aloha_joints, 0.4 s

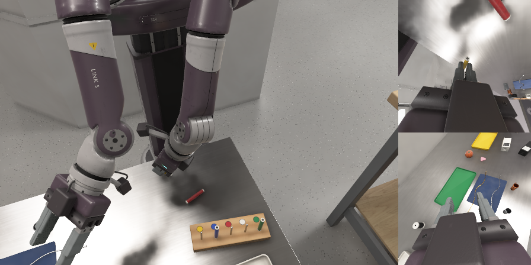R joints 12 28 81 38 -103 39 139, 534 -428 183, 41 -71 -58, -86 -51 1, 57. L joints -39 83 2 66 45 39 41, 365 -189 42, -30 -33 -89, 66 -75 6, 8. Torso joints 895. Camera 797 -262 712, -58 25 -78, 40 91 -1
[-0.685, 1.455, 0.038, 1.154, 0.791, 0.683, 0.721, 0.08, 0.207, 0.493, 1.416, 0.657, -1.798, 0.673, 2.421, 0.60, 0.895]

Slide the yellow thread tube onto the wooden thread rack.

[-0.715, 1.311, 0.043, 1.293, 0.491, 0.477, 0.851, 0.00, 0.207, 0.493, 1.416, 0.657, -1.798, 0.673, 2.421, 0.60, 0.895]
